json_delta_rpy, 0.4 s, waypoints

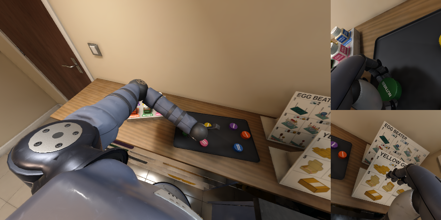R 379 -381 369, 0 0 -100, 100 0 0, 96, tips 15 -12 123, 21 106 124, 4 106 125, -13 107 122, -28 104 102. L 456 114 35, 0 0 -100, -70 -71 0, 37, tips 15 -20 124, 24 -73 125, 5 -72 125, -10 -40 62, -21 -40 55. Base. Head 34 50. Camera 114 42 635, 53 35 -77, 55 -83 0

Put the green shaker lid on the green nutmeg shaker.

{"right": {"position": {"x": -0.2, "y": 0.4, "z": 0.2}, "rotation": {"roll": 0.0, "pitch": -0.1, "yaw": 0.0}}, "left": {"position": {"x": -0.8, "y": 76.2, "z": 40.9}, "rotation": {"roll": -0.2, "pitch": 0.3, "yaw": 16.2}, "grip": 0.23, "thumb": {"thumb_x": 2.1, "thumb_y": -27.2, "thumb_z": -7.7}, "index": {"index_x": -1.8, "index_y": 15.5, "index_z": -3.9}, "middle": {"middle_x": 1.0, "middle_y": 14.0, "middle_z": -4.0}, "ring": {"ring_x": 0.1, "ring_y": -0.9, "ring_z": -4.3}, "little": {"little_x": -0.3, "little_y": -0.8, "little_z": -3.0}}, "head": {"pan": -0.1, "tilt": 0.0}}
